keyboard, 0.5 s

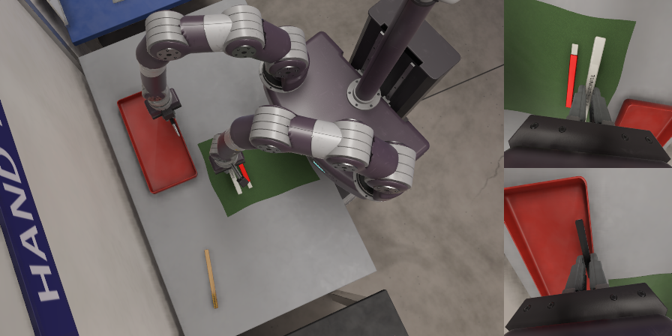R -282 1391 487, -1 100 -1, 89 1 45, 12. L -87 1396 316, 1 100 -1, -92 1 -39, 13. Base. Camera 1462, -1 98 22, 100 1 0

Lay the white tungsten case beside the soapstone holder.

R> x12 L> d3 f18 x13
